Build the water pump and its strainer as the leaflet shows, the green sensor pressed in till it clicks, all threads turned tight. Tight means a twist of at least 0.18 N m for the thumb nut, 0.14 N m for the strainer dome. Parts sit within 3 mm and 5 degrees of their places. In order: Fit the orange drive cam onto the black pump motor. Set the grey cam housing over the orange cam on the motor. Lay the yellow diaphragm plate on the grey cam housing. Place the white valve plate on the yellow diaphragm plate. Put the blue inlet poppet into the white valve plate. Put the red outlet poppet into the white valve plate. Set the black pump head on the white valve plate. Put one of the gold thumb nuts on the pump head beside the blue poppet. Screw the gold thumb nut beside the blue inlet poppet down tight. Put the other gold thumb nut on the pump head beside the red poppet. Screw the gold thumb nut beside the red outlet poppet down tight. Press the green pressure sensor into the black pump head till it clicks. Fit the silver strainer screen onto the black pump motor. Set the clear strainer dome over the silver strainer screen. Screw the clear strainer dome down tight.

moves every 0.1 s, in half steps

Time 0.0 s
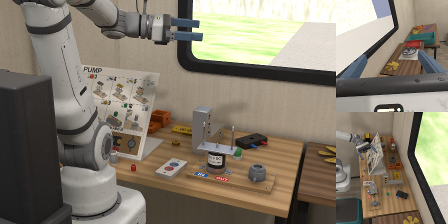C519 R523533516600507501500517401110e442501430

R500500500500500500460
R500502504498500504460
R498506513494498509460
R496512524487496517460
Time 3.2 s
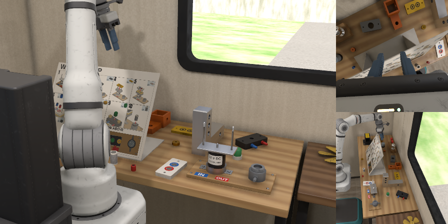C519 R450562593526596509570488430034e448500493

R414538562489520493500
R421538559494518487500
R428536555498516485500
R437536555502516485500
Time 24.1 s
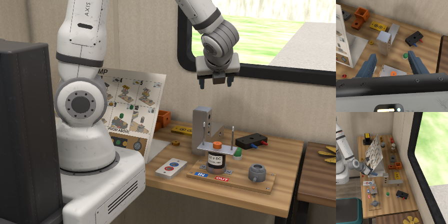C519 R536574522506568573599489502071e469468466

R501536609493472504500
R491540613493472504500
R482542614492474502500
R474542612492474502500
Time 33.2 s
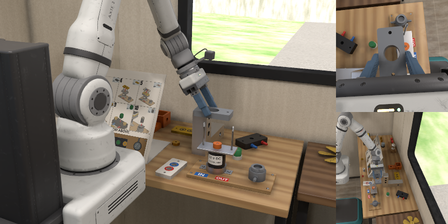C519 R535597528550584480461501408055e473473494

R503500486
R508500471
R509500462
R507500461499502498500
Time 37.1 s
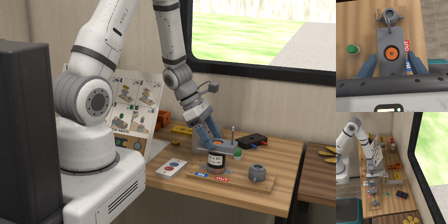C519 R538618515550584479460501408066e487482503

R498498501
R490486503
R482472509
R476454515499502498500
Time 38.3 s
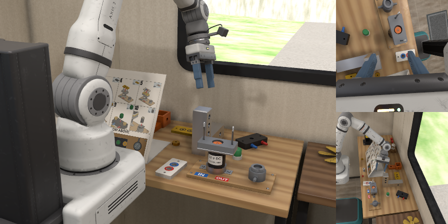C519 R530579540510595470447480418066e475474494

R468516620522504552500
R470548616525502545500
R477568608527500540500
R482582598528500534500
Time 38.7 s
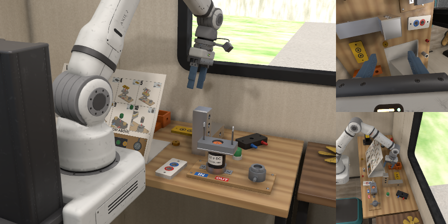C519 R524590564478597487454478414066e486484508

R486590593528500530500
R489594589527500526500
R492598582528502523500
R495598573528502518500
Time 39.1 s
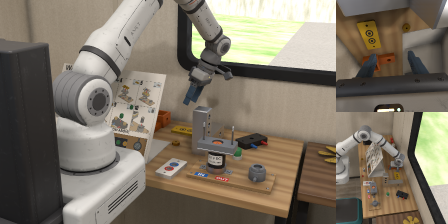C519 R522609584460591506458487410066e497498520

R496594563525504515500
R499584552521504511500
R502572541518504506500
R501560528514504503500
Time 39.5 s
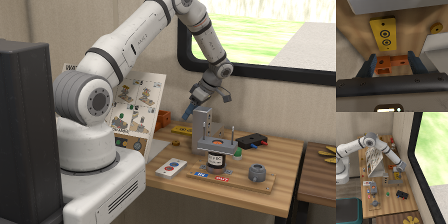C519 R521626595454586520457498410066e504512528

R500546519509504504500
R499526510
hold
hold
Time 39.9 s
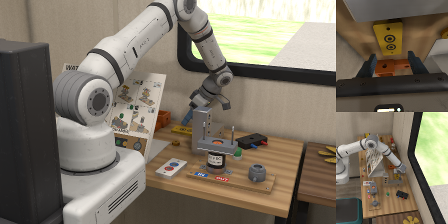C519 R521630597452585523455500410066e506517530

R501500497
hold
hold
R499512503
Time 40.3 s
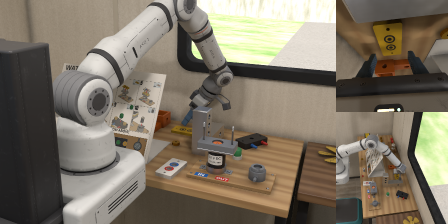C519 R521631597453585523455500411066e506517530

R497524507500498500500
R495530508
R493530504
R494526501
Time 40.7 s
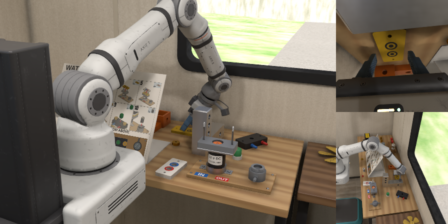C519 R520637598452585523456500410066e507521533

R497522502
R497518502
R497512502
hold
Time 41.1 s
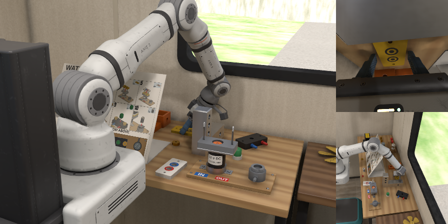C519 R520641599452585523456500410066e508524534

hold
hold
R499500498
R499500498500500500478
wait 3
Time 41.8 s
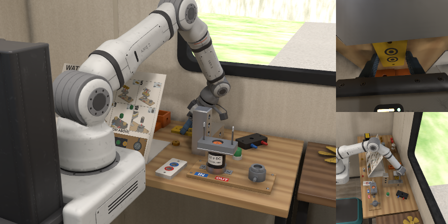C519 R520641598452585523456500410057e507524534

hold
hold
R500496500
R500484500
R500470500
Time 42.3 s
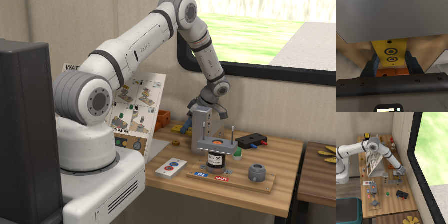C519 R520640598452585523456500410055e507523534

R502450496
R506434491
R517420478502498499500
R527412463
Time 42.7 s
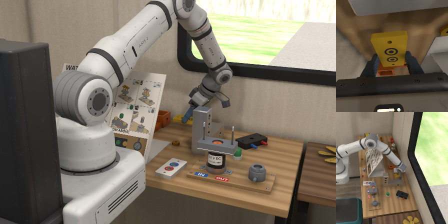C519 R521626596453585523457500410055e505514529

R533406447
R535404439
R535408430500498500500
R532414422
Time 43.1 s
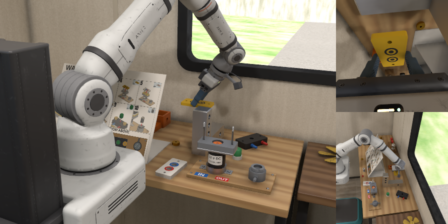C519 R529606583453585523457501410055e504500516

R530426411497498499500
R530438402497496499500
R527456395
R523472388
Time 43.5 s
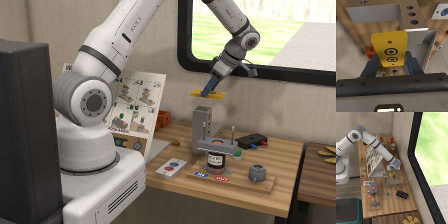C519 R536592562453586522458501409055e502489502

R516490385
R509502384498498501500
R502508391498496501500
R496508402
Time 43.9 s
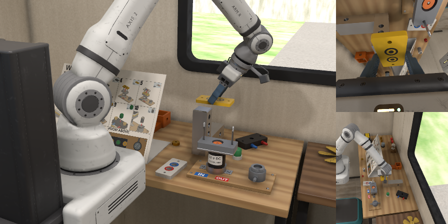C519 R538591537452585521459500409055e501484490

R491508416
R489510427
R489514439499498503500
R490516452
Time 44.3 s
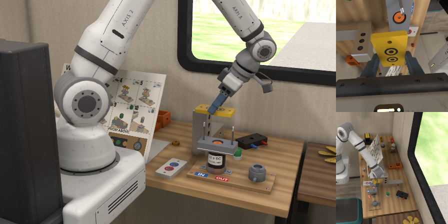C519 R536594521452585521460500408055e501481483

R493520469
R495520484
R497512495
hold
